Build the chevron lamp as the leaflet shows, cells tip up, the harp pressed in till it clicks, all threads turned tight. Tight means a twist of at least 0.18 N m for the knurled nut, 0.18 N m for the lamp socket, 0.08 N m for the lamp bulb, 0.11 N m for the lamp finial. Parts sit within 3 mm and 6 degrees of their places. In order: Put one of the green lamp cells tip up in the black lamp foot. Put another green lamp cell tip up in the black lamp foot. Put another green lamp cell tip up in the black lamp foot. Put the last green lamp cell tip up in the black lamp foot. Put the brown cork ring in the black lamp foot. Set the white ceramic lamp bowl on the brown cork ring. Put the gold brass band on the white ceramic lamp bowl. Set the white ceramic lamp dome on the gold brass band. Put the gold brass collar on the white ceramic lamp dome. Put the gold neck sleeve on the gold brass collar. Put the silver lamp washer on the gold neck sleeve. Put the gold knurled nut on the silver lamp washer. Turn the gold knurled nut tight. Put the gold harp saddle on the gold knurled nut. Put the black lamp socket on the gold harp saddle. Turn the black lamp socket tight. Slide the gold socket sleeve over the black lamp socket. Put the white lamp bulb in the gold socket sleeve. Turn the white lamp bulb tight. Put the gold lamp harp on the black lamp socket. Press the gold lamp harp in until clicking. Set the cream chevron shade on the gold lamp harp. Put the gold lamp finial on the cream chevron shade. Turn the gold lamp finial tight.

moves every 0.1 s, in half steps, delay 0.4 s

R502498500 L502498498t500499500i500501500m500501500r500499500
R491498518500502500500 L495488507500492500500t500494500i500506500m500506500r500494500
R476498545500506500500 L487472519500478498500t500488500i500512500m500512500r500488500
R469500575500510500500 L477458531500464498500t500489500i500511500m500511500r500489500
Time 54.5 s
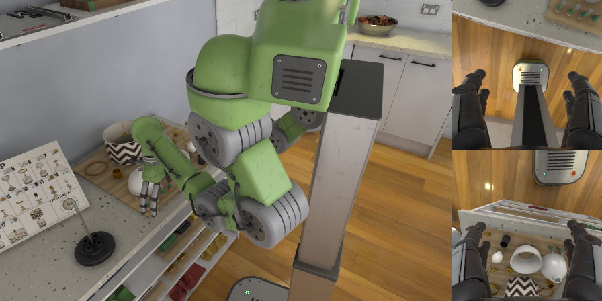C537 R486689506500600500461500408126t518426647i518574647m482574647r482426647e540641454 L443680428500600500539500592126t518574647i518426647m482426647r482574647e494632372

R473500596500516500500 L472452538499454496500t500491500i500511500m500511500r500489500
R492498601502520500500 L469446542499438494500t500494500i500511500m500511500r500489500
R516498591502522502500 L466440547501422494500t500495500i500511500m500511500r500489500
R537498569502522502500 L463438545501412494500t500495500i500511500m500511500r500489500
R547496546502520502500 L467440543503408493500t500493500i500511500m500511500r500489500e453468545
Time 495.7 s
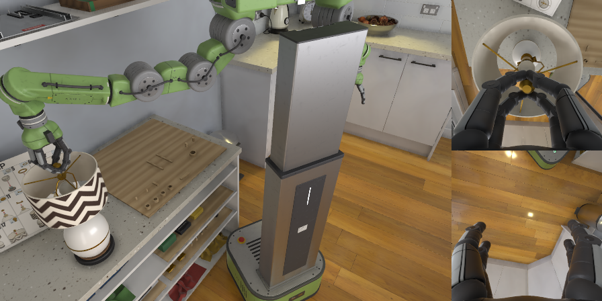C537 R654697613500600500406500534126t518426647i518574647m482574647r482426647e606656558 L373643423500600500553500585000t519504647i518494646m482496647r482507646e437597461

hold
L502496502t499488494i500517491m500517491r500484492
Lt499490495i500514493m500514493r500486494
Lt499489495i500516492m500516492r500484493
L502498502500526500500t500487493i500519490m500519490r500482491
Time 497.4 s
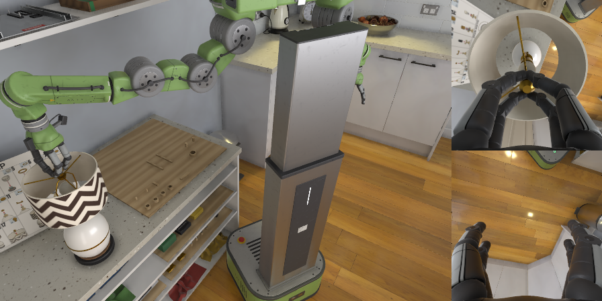C537 R654697613500600500406500534126t518426647i518574647m482574647r482426647e606656558 L373645423500600500584500445000t519504646i518494646m482496646r482507646e438592462

L502500502500616500500e500502500
L502500502500616500500e500502500
L504500501500616500500e500500500
L504500501500616500500e500502500
L502500502500616500500e500502500
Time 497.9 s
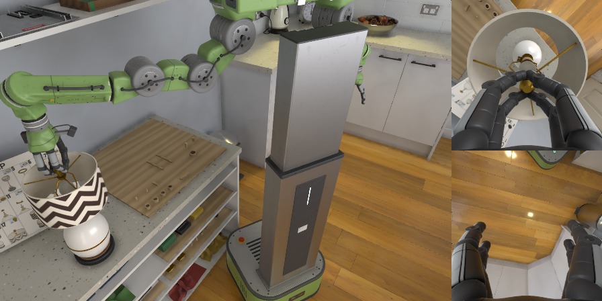C537 R655697613500600500406500534126t518426647i518574647m482574647r482426647e606656558 L373645423500600500493500400000t519504646i518494646m482496646r482507646e438593462

L502500502500616500500e500502500
L502500500500618500500e500502500
L502500500500618502500
L502500500500616502500e502502500
L502500500500616500500e500506498
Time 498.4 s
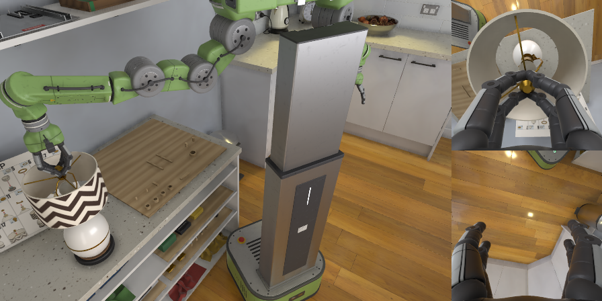C537 R654697613500600500406500534126t518426647i518574647m482574647r482426647e606656558 L373645423500600500410500456000t519504646i518494646m482496646r482507646e438593462

L502500500500616500500e498502498
L502500500500616500500e500500498
L502500500500616500500e500496500
L502500500500600500500t499489494i500518491m500517490r500483491
L502500502500570500500t499498497i500507496m500506496r500493496
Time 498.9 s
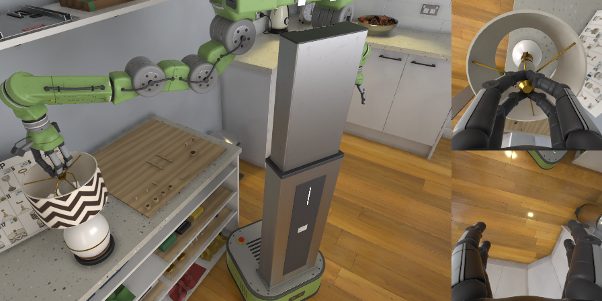C537 R655697613500600500406500534126t518426647i518574647m482574647r482426647e607657558 L373646423500600500418500557000t519504646i518494646m482496646r482507646e438593462

L502500502500540500500t499508499i500495499m500493499r500505499e500502500
Lt500511500i500490500m500488500r500509500
L502498500r500509501
Li500491501m500492501
Li500497501m500497501
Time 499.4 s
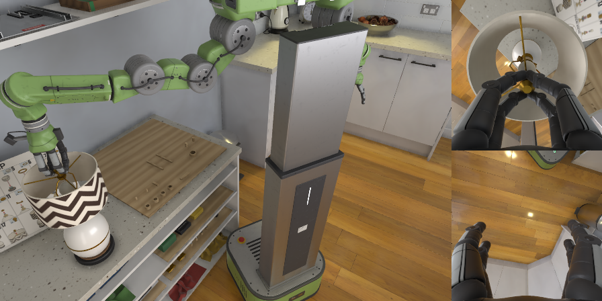C537 R655697613500600500406500534126t518426647i518574647m482574647r482426647e607656558 L373646423500600500487500599000t519506646i518494646m482495646r482507646e439591462

L502494502500490500500
L500492502500474500500i500501500
L500492502500446500500
L502494502500414500500
L502496502500392500500
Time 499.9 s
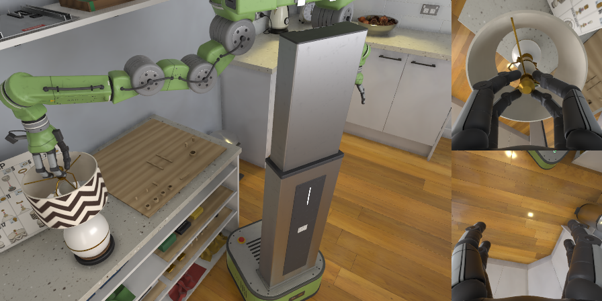C537 R654697613500600500406500534126t518426647i518574647m482574647r482426647e607657558 L373646423501600500490500599017t519516646i518483647m482484647r482516646e438592462

L502498500500384500500
L502498500500384500500
L504498499498384500500
L502498502498384500500
L502500502500384500500
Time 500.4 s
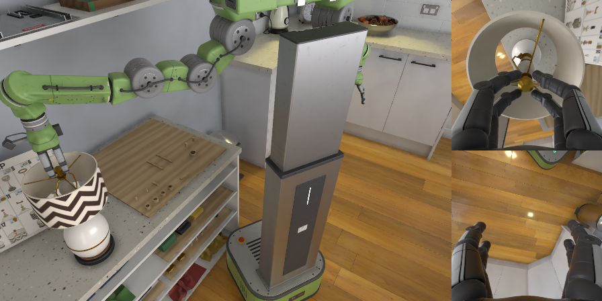C537 R654697613500600500406500534126t518426647i518574647m482574647r482426647e607657558 L373645423501600500429500571016t519516646i518484647m482483647r482516646e438595462

L502498500500384500500
L502498500500384500500
L502498502500384500500
L502498502500384500500
L504498499500384500500
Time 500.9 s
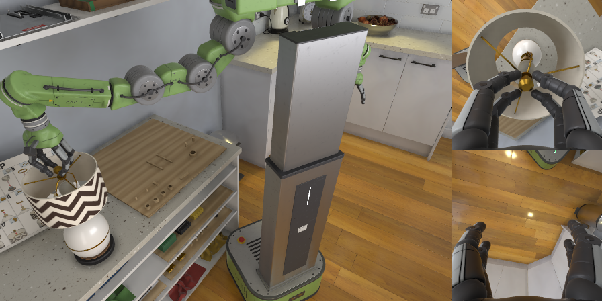C537 R654697613500600500406500534126t518426647i518574647m482574647r482426647e607657558 L373645423500600500404500473016t519516646i518484647m482483647r482516646e437600461

L504498499500384500500
L502498500500384500500
L502498502500384500500
L502498502500384500500
L502498502500384500500
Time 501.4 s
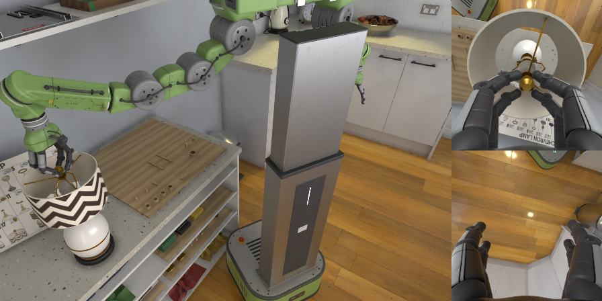C537 R654697613500600500406500534126t518426647i518574647m482574647r482426647e607657558 L373645423500600500476500403016t519516646i518484647m482483647r482516646e436604461

L502498500500384500500
L504498499500384500500
L502496500500384500500
L502498502500384500500
L502498502500384500500
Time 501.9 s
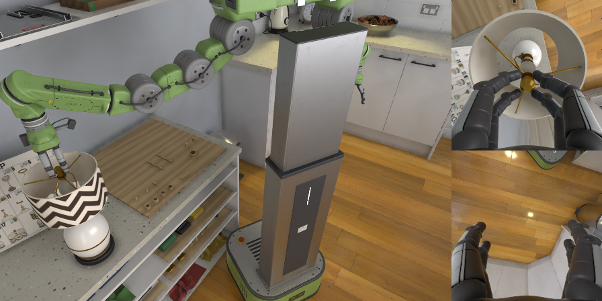C537 R654697613500600500406500534126t518426647i518574647m482574647r482426647e607657558 L373645423500600500573500431016t519516646i518484647m482483647r482516646e436606461

L504500501500384500500
L504498499500384500500
L502498500500384500500
L502498500500400500500t500496500i500505500m500506499r500496500
L502498502500430500500
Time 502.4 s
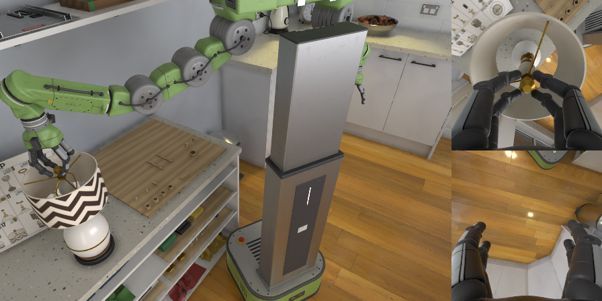C537 R654697613500600500406500534126t518426647i518574647m482574647r482426647e607657558 L373645423500600500596500529016t519516646i518484647m482483647r482516646e435606460

L502496502498462502500t500496500i500505500m500505500r500495500
L502498500498484502500t500496500i500505500m500504500r500495500
L502498500500496500500t500496500i500505500m500504500r500495500
Lt500496500i500505500m500505500r500495500
Lt500496500i500505500m500505500r500495500
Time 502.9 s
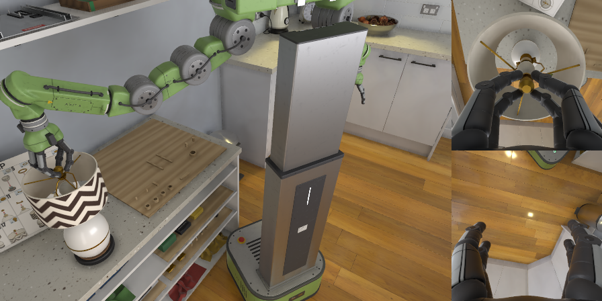C537 R654697613500600500406500534126t518426647i518574647m482574647r482426647e607657558 L373645423501600501542499591009t519512646i518488647m482488646r482513646e435606460

L502498502t500496501m500505500r500495500
Lt500497499i500507497m500507497r500493497
Lt500491496i500514494m500513494r500486494
Lt500489495i500517492m500517492r500483492
L502498502500508500500
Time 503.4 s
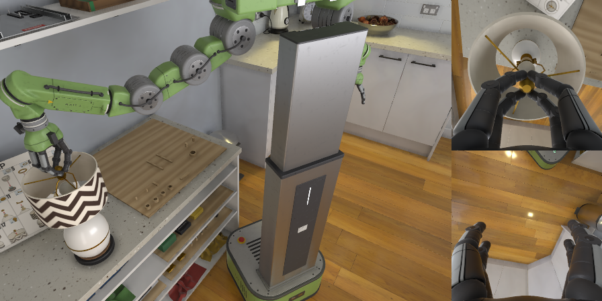C537 R655697613500600500406500534126t518426647i518574647m482574647r482426647e607657558 L373645423500600500539500592000t519507647i518493647m482492647r482508647e435606460

L502498502500546500500
L502498502500588502500
L502498502500610502500t499490495i500517492m500516492r500484492
L502498502500616500500t499488494i500519491m500518491r500482491
L502498502500616500500t500487493i500521489m500520489r500480489
L502498502500616500500r500479489
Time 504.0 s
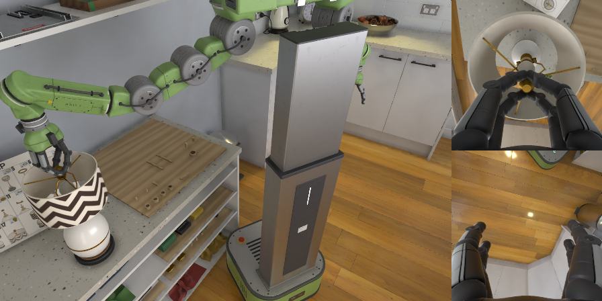C537 R654697613500600500406500534126t518426647i518574647m482574647r482426647e607657558 L373645423500600500558500582000t519505647i518494647m482495647r482506647e436606460

L502498502500616500500
L502498502500614500500t499486493i500522488m500520489
L502498502500614500500
L502498502500614500500
L502498502500616500500
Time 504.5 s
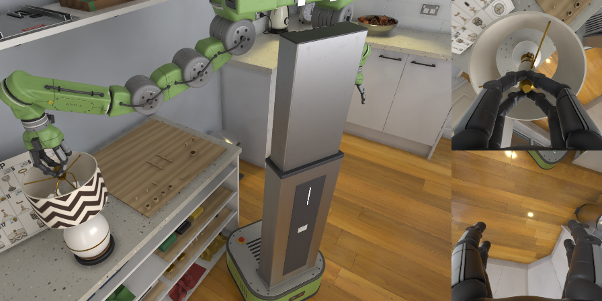C537 R654697613500600500406500534126t518426647i518574647m482574647r482426647e607657558 L373645423500600500600500491000t519505646i518495647m482495647r482506647e436606460

L502498502500616500500
Re500498500 L502498502500614502500e500500500
L502498502500614502500
L502498502500614500500
L502498502500616500500
